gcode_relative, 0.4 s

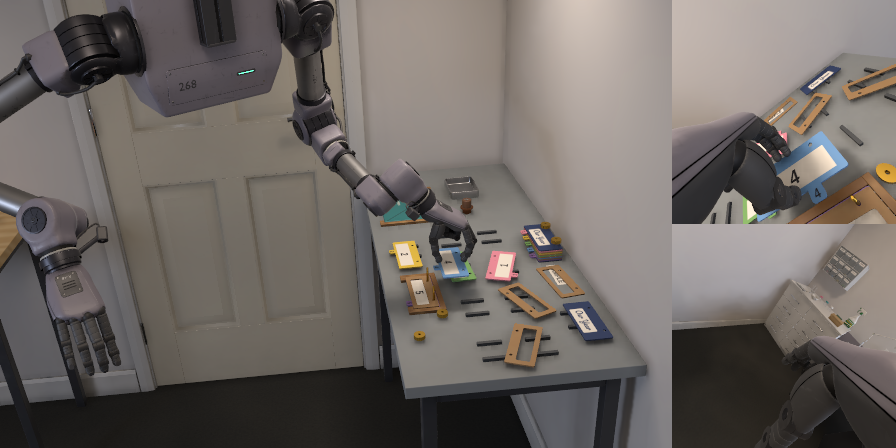R 304 -370 1028, 0 0 -100, 100 0 0, 96, tips 15 -12 123, 26 105 124, 5 106 125, -16 106 122, -40 102 103. L 262 421 890, 1 0 -100, -49 -87 0, 41, tips 14 -19 125, 23 -74 125, 5 -76 126, -12 -42 56, -28 -40 51. Base. Camera 1374 -513 1709, -78 45 -45, 53 84 -8

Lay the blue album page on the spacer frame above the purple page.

T2 G91 G1 X-6.9 Y-16.3 Z-3.0 A-0.3 B0.3 C0.5 S26.2
